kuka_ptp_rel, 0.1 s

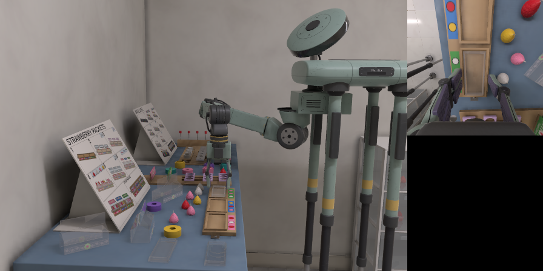R joints 23 103 -79 123 106 -92 12, 523 255 51, 0 0 -100, 100 0 0, 55. Torso joints 591. Base. Camera 494 1600 447, 6 -98 -16, -100 -6 1

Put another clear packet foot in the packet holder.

PTP_REL {A1 -1.71, A2 1.00, A3 0.14, A4 -2.58, A5 0.86, A6 -0.30, A7 -0.16}
GRIP(65.5)
